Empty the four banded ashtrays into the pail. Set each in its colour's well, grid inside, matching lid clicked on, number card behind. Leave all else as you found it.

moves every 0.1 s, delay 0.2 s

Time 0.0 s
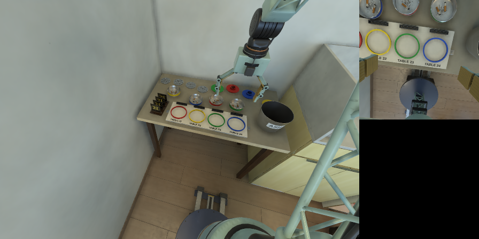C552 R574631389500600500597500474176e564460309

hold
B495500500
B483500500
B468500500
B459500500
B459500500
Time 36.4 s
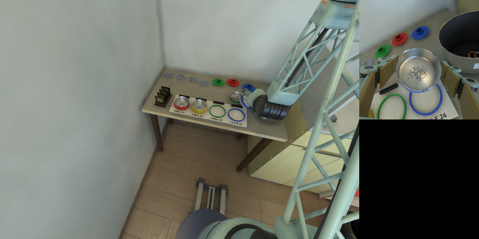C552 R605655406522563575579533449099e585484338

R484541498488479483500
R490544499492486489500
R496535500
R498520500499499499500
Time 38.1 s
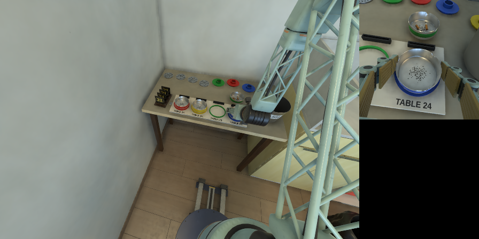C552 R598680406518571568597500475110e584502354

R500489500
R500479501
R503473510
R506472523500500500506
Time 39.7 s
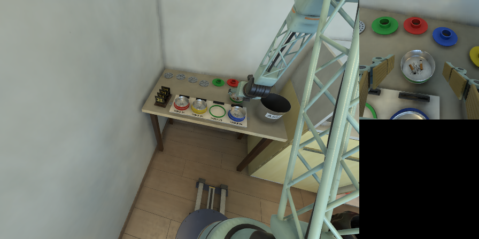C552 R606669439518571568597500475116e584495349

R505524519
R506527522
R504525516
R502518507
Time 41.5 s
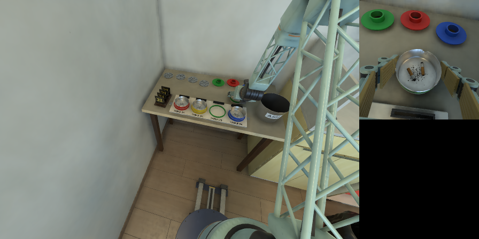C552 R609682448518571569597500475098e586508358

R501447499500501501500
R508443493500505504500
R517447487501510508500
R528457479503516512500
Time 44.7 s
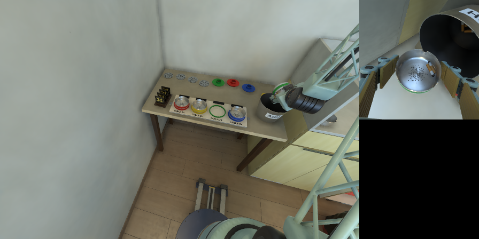C552 R654642409542549576420560506098e610486330

R499507501527507509500
R499506501525504506500
R499506501520503502500
R500503501512501500500
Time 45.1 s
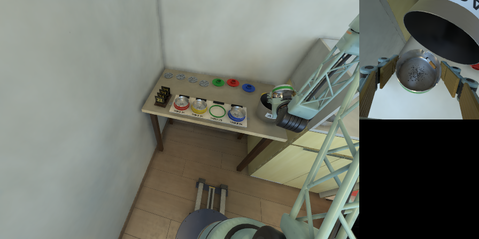C552 R653645409546526585414536536098e618508346

hold
hold
hold
hold
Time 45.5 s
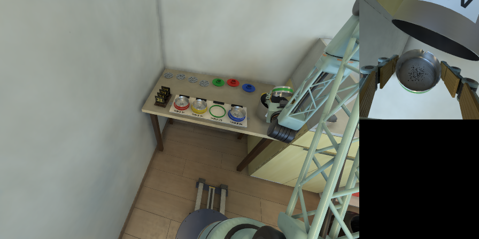C552 R653646410547514587414529542098e621517351

R492493500496499495500
R482486501490496489500
R468487502482493480500
R459492503477490473500
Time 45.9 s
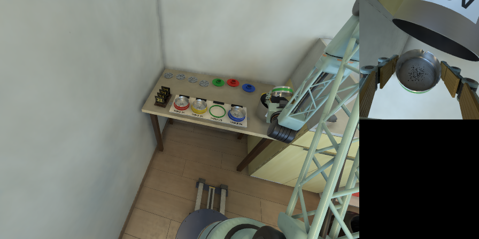C552 R650644410547515587415536539098e617513350

R453496503475488470500
R453497503475486470500
R452499503475484470500
R455502503476483470500
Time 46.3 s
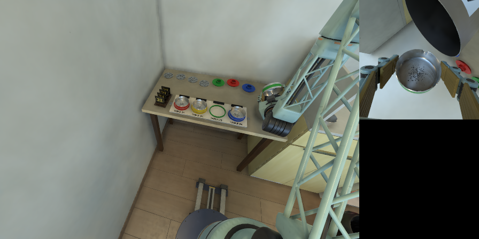C552 R632641411542526587436576508098e599500348

R457505503476482471500
R458510503477481472500
R458513502478480472500
R460516503479478472500
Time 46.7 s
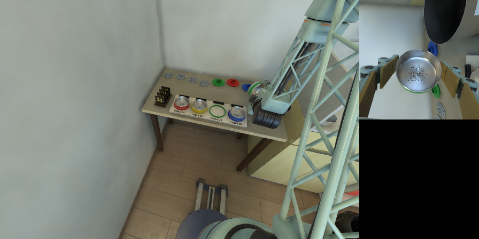C552 R613643412535539585481592465098e582491345

R461519502480477472500
R462522502480477473500
R462524502481476473500
R463525502481475473500
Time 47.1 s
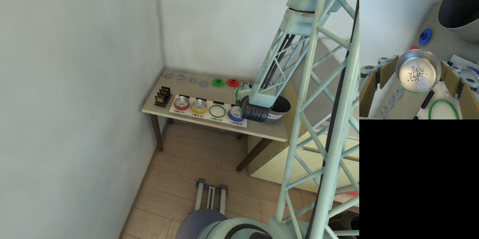C552 R595651413528551581535573442098e570489346

R463526502482473474500
R463527502482472475500
R465527502483473476500
R469530502486476480500
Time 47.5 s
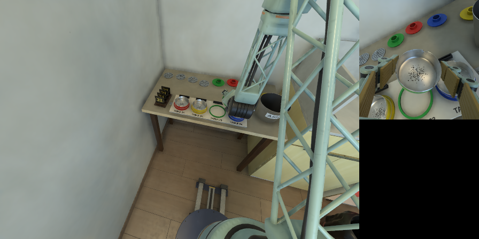C552 R578662414522562575580532450098e558492349

R477529501490481486500
R489524500494490493500
R497516499498497499500
R500509500
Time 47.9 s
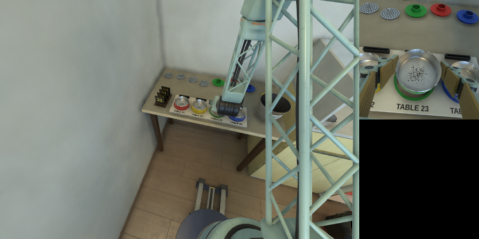C552 R567675415518570569597500475098e551498355

R501504500
hold
hold
R499502500
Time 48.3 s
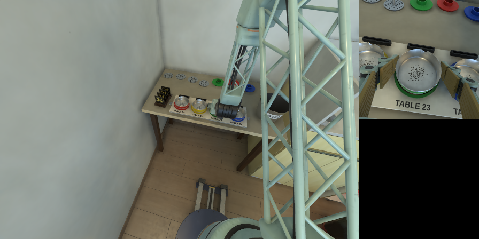C552 R567678415517571569597500476098e552501357

R499504500
R500504500
R500502500500500500511
R500501500
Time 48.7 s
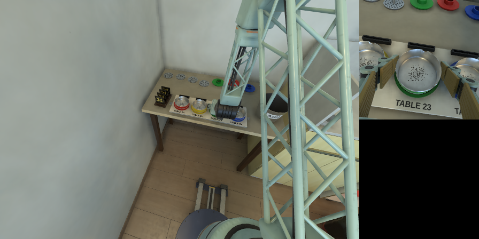C552 R566680415517571569597500476098e552502358

hold
hold
hold
hold
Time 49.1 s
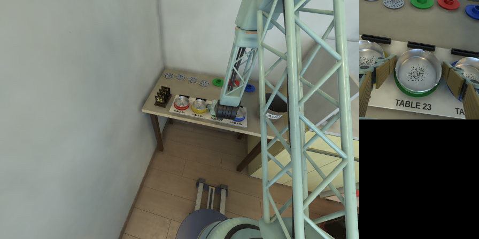C552 R566680415517571569597500476110e552502358

R500498500
R500488500
R499475501
R494461503499499501500
R488454507498499502494
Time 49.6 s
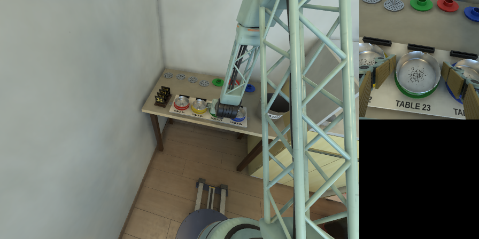C552 R566675415517570569597500476110e552497354

R480465513497499504500
R471483520496498505490
R463497525495497506500
R457501526494496507493
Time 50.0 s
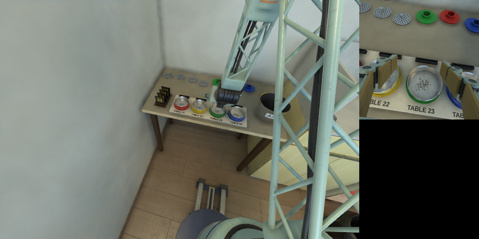C552 R558660420512574566597504478098e548482340

R456502527494496507500
R455503527493496507493
R455502526492496507500
R455501527491496507491
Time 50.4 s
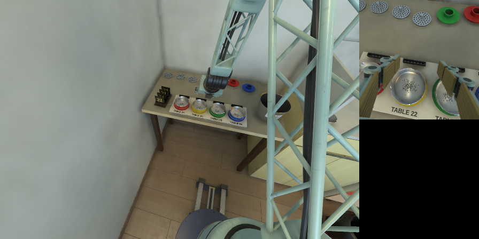C552 R538661432502581559598511481084e541483340

R456501527490497506500
R457501527490497505489
R461504524490498504500
R466505520490499502500
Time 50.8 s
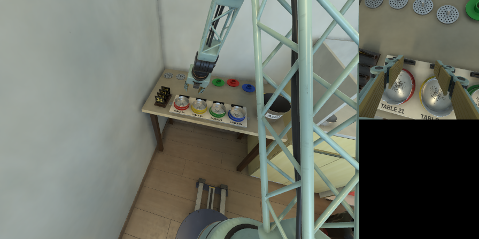C552 R520662444493589545597516483066e535487343

R462506519490498501488
R465513521487500501500
R466517524485500500483
R468516526485501499500
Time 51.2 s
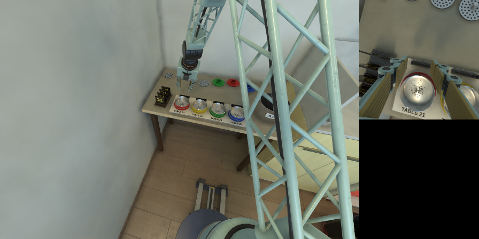C552 R504665453492596528597513481053e527497351

R475511527487502498500
R479508528489502497493
R482507526492502497500
R488506523494503497500
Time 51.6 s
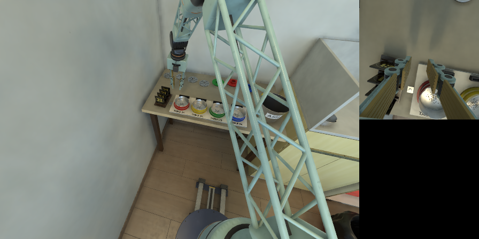C552 R492670464497600506597504476032e519518365

R495503513
R498503505
hold
hold
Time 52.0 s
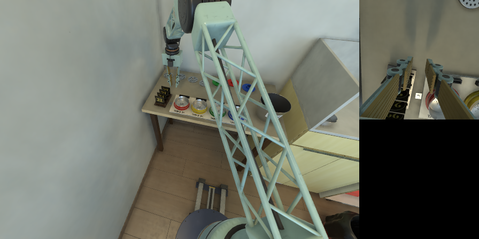C552 R488671471500600499597499474032e515531371

hold
R501499500500500500500
B503500500
B513500500
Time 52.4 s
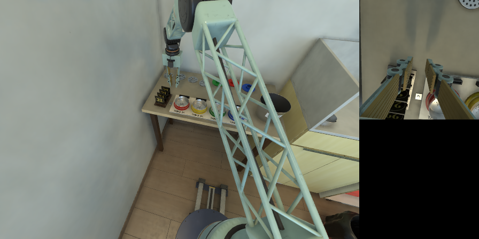C552 R489671470500600500597500474032e516530370

B526500500
B538500500
B547500500
B554500500
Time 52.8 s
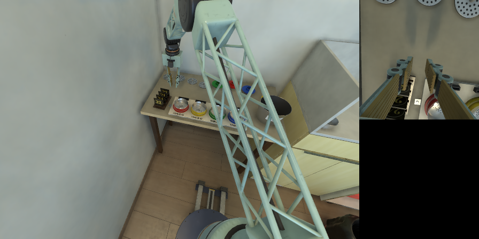C552 R489671470500600501597500474032e516529370

R500501500 B557500499
B557500499
B554500500
B547500500
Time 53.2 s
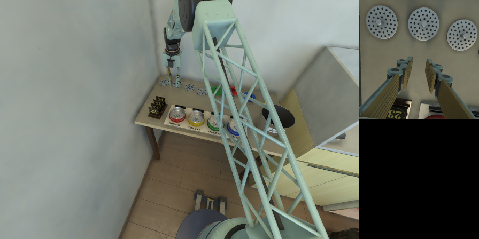C552 R489671470500600500597500474032e516530370

B537500500
B526500500
B513500500
hold
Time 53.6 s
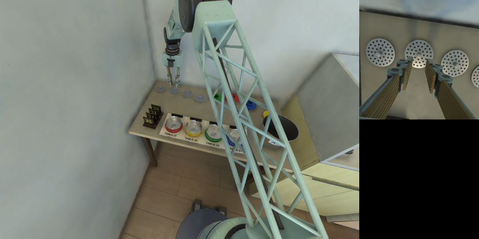C552 R489671470500600499597500474032e516530370

hold
hold
hold
hold
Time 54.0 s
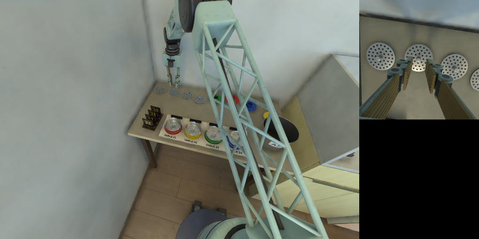C552 R489671470500600500597500474032e516530370

R499514500
R499528500
R499533500
R499525500
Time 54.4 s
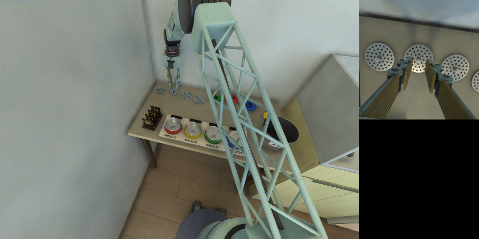C552 R489677470500600500597500474032e515533372

R500513500
R500505500
hold
R500499500500500500468
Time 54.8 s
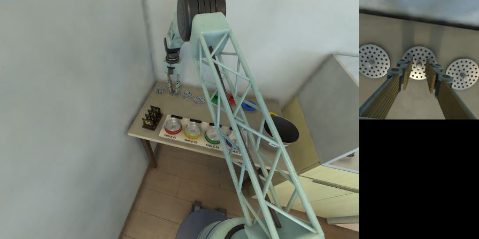C552 R488684470500600500597500474032e514537374

hold
R500500500
hold
hold
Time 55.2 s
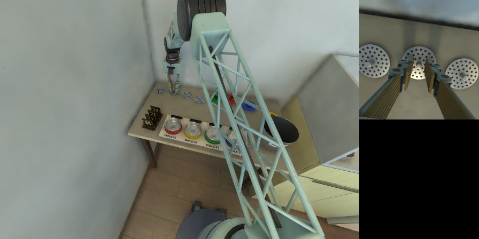C552 R488684470500600500597500474015e514537374

hold
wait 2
R500490497
R500479491
R500474473
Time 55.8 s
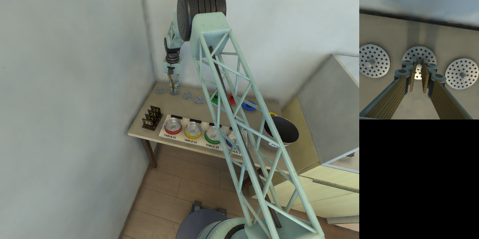C552 R488684470500600500597500474011e515536373

R501478456500500500500
R501482444
R501486440498501500500
R501491439
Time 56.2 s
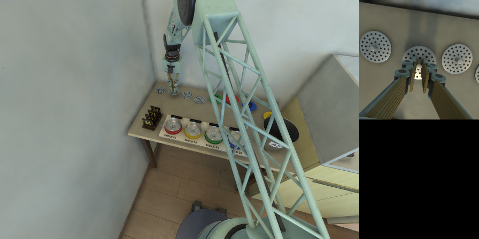C552 R489674456499600503597501474011e515515362

R502491439
R501490439
R501490439
R501491439
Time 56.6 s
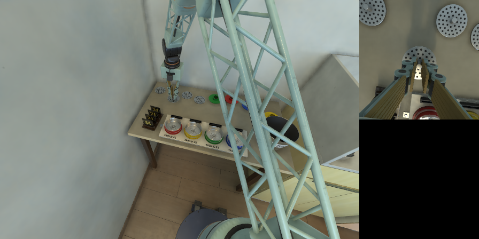C552 R489669429499600503596502473011e515497348

R501491439
R501493439
R502496440497499499500
R501505448
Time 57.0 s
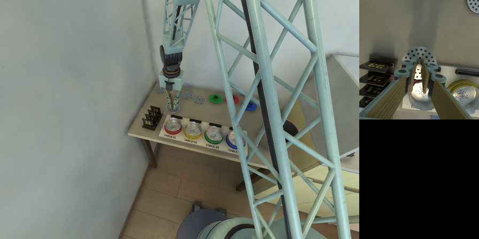C552 R489665402499600503596502473011e514483334

R501515459
R500528477
R500535492
R500531501
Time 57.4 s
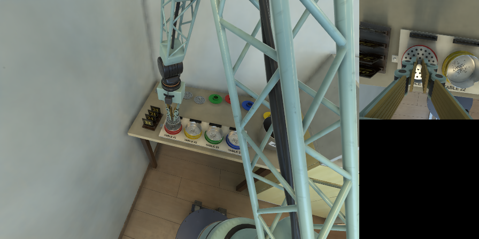C552 R490669382500600502597501474011e511481330

R500519501
R500508500
hold
hold
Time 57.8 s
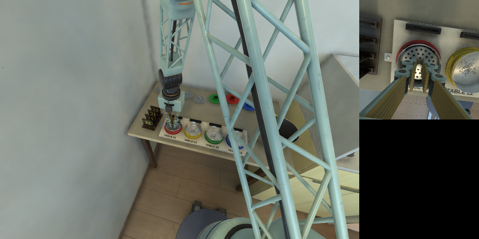C552 R490680381500600500596500474011e508488337

R500501500500500500520
hold
hold
hold
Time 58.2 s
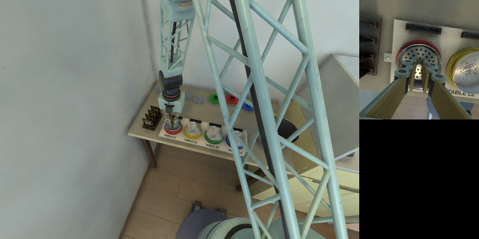C552 R490680381500600500597500474012e508488337

R500500500
hold
R500493500
R500481500
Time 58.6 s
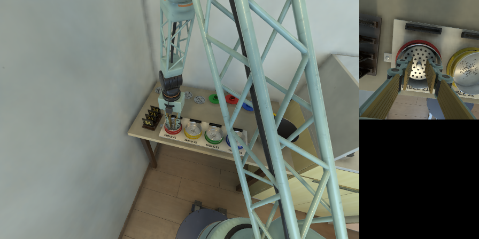C552 R490680381500600500596500474032e508488337

R498472507
R494471519
R489479535
R484491550
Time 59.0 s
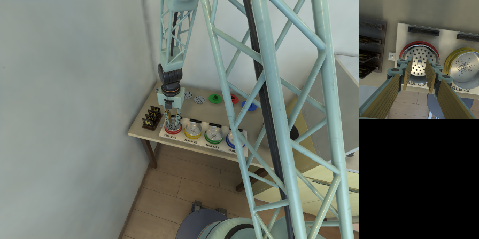C552 R489670385500600501596500474032e511482331

R481502560
R480506563
R481506563
R480506563
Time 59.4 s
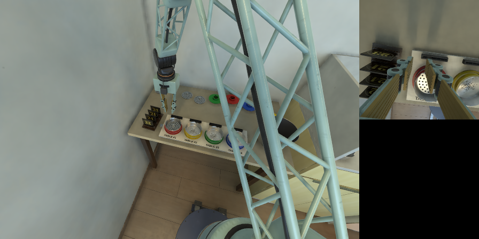C552 R481668409501600498597499474032e508492341

R480507563
R480507563
R481507563
R481507563
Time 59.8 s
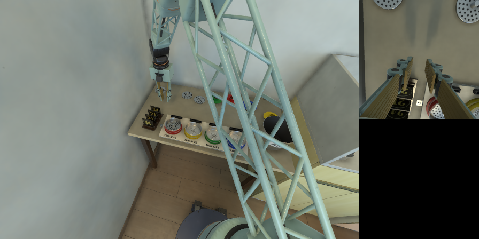C552 R473670436501600498597498474032e505509354

R481507561
R482507557
R484506552
R487505542
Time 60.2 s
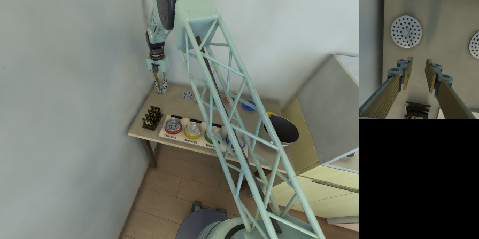C552 R465672462501600497596498474032e501532367

R490505530
R495503516
hold
hold
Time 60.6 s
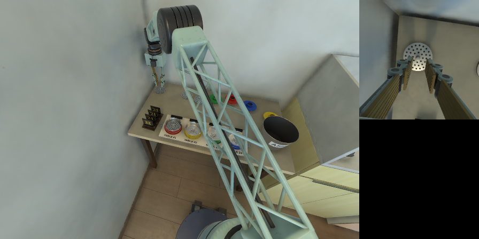C552 R461674475501600498596499474032e499547373

hold
hold
R499512500
R499523500
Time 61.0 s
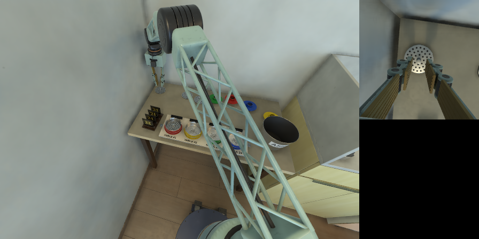C552 R461674475500600500597500474032e499546372

R499527500
R500520500
R500512500
hold
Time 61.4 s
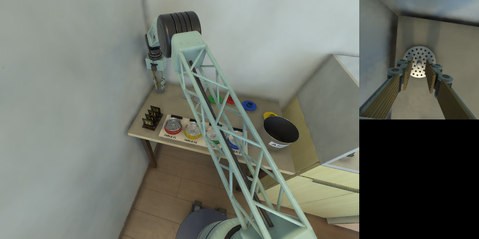C552 R460683475500600500597500474032e498551374

hold
R500499500500500500468
hold
hold
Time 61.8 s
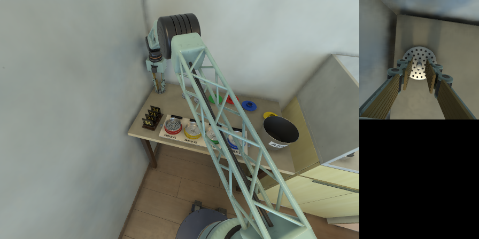C552 R460684475500600500597500474032e499552374

hold
hold
hold
hold
hold
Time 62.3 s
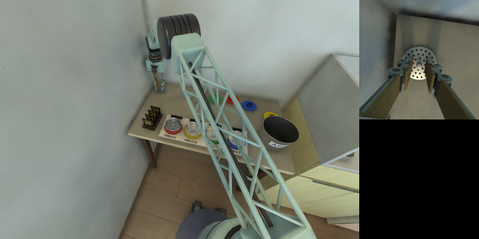C552 R460684475500600500597500474017e498552374

hold
hold
R501489497
R504479492
R513475478500499500500
